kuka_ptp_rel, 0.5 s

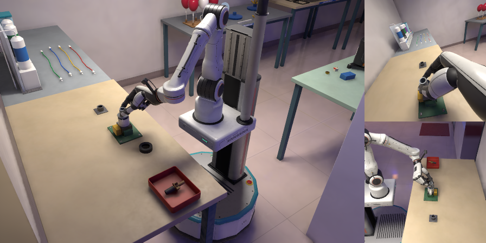R joints -19 -7 133 -89 88 161, 511 -102 124, 67 -37 -64, -48 -88 0, 11, tips 22 43 176, 22 85 178, 9 64 89, -14 61 79, -31 60 72. Torso joints 404. Base. Camera 1058 938 866, -54 -62 -57, -76 65 1

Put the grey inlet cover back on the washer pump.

PTP_REL {A1 0.01, A2 1.39, A3 0.66, A4 -0.09, A5 -1.19, A6 2.36}
GRIP(0.0)
SET_thumb({thumb_x -1.1, thumb_y -0.7, thumb_z -0.1})
